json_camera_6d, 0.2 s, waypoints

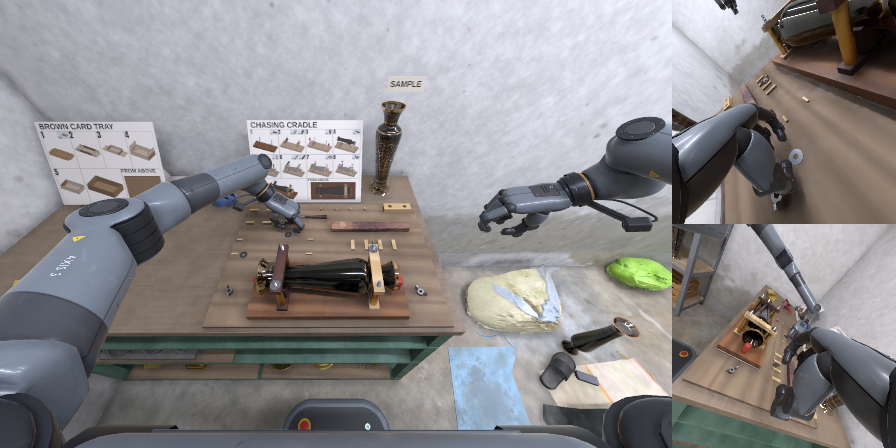R 353 16 504, -23 62 75, -96 -28 -6, 17, tips 17 23 107, 26 70 109, 6 44 75, -13 40 66. L -157 19 764, 2 70 72, -98 -11 14, 16, tips 17 -24 108, 26 -68 109, 6 -44 74, -13 -40 66. Base. Head 0 47. Camera 601, 0 -68 -73
{"right": {"position": [0.353, 0.016, 0.504], "rotation": [-0.174, 0.728, -0.663, -0.957, -0.284, -0.061], "gripper": 0.017, "thumb": [0.017, 0.023, 0.107], "index": [0.026, 0.070, 0.109], "middle": [0.006, 0.044, 0.075], "ring": [-0.013, 0.040, 0.066]}, "left": {"position": [-0.157, 0.019, 0.764], "rotation": [-0.173, 0.710, -0.683, -0.985, -0.110, 0.136], "gripper": 0.016, "thumb": [0.017, -0.024, 0.108], "index": [0.026, -0.068, 0.109], "middle": [0.006, -0.044, 0.074], "ring": [-0.013, -0.040, 0.066]}, "base": [0.000, 0.000, 0.000], "head": [0.001, 0.821]}

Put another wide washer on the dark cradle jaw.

{"right": {"position": [0.353, 0.016, 0.505], "rotation": [-0.174, 0.728, -0.663, -0.957, -0.284, -0.061], "gripper": 0.017, "thumb": [0.017, 0.023, 0.108], "index": [0.026, 0.070, 0.109], "middle": [0.006, 0.044, 0.074], "ring": [-0.013, 0.040, 0.066]}, "left": {"position": [-0.159, 0.027, 0.770], "rotation": [-0.173, 0.713, -0.679, -0.985, -0.110, 0.135], "gripper": 0.016, "thumb": [0.017, -0.024, 0.108], "index": [0.026, -0.068, 0.109], "middle": [0.006, -0.044, 0.074], "ring": [-0.013, -0.040, 0.066]}, "base": [0.000, 0.000, 0.000], "head": [0.002, 0.821]}
